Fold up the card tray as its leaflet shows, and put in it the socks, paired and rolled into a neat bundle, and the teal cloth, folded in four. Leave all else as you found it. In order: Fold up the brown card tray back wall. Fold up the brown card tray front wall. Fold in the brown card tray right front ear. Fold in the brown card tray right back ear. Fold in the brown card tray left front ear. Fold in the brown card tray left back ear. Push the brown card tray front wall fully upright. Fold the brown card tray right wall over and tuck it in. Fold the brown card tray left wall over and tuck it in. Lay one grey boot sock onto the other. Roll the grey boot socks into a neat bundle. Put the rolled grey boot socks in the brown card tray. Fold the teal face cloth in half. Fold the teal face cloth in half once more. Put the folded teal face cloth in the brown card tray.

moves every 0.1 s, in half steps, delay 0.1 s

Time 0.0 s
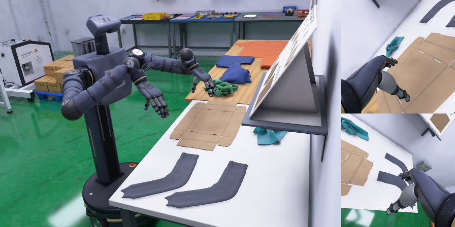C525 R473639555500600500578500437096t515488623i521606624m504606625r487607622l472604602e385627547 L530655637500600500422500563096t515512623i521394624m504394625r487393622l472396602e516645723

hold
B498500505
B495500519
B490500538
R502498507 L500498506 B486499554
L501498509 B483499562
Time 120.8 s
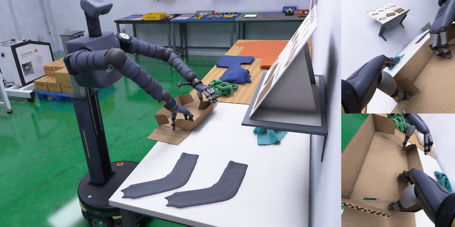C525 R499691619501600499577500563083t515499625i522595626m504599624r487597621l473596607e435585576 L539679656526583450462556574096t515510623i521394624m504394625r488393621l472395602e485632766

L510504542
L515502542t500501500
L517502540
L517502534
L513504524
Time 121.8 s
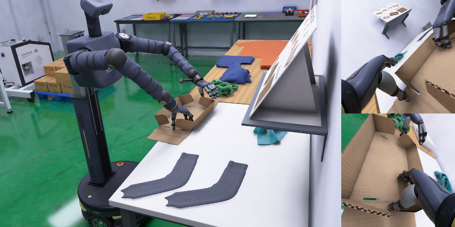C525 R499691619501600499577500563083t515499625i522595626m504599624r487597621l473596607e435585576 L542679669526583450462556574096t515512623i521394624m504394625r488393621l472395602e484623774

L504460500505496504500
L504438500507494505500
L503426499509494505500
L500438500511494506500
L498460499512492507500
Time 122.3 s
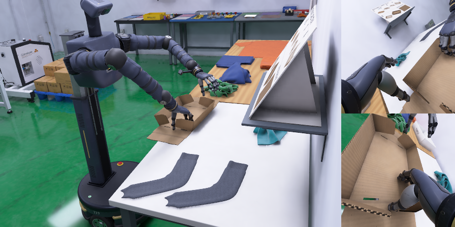C525 R499691619501600499577500563083t515499625i521595626m504599624r487597621l473596607e435585576 L542665669525586456457551575096t515512623i521394624m504394625r488393621l472395602e486614776

L489484500513488511500
L481496499516486514500
L468502499516486514500
L455504501517486513500
L445506503519484513500
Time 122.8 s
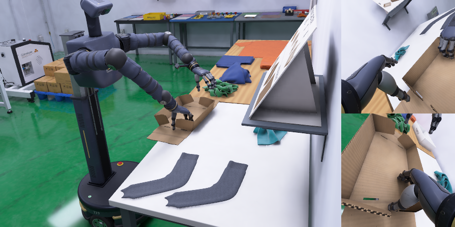C525 R499691619501600499577500563083t515499625i522595626m504599624r487597621l473596607e435585576 L536661670520593471444535575096t515512623i521394624m504394625r488393621l472395602e487607776

L441508504518484515500
L438508501516484514500
L439508499516486514500
L442510496516486514500
L446510495516486514500e517490472
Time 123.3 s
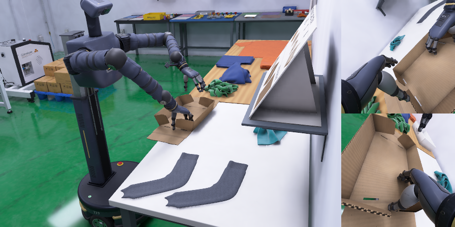C525 R499691619501600499577500563083t515499625i522595626m504599624r487597621l473596607e435585576 L517663672510599489429515569096t515512623i521394624m504394625r488393621l472395602e488607774

L448510491515484516500
L447510489515484518500
L445514486514486520500
L448516485512486519500
L450518484513484517500
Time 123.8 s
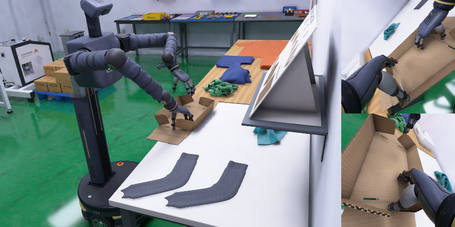C525 R499691619501600499577500563083t515499625i522595626m504599624r487597621l473596607e435585576 L501666670495600502419494558096t515512623i521394624m504394625r488393621l472395602e493607764

L457522484513484517500
L469526486513486517500
L480532491513488517500
L490550492508492514500
L498566493505498508500e501528481
